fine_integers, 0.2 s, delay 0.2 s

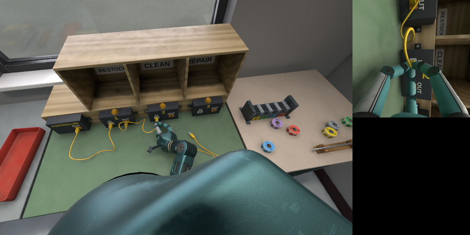R 416 -239 51, 95 -27 -18, -1 -57 82, 0, tips 0 -9 154, 8 5 154, -4 2 152. Base. Head -43 57. Camera 76 -46 704, 40 -37 -84, -69 -73 0
41601,-23858,5145,18371,6858,13182,0,0,-909,15393,794,459,15401,-387,224,15200,0,0,0,-7570,9985

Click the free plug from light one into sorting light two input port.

43121,-24920,5366,18283,6769,13145,37,0,36,14950,-288,-231,14776,335,-216,14808,16,0,0,-7570,9985
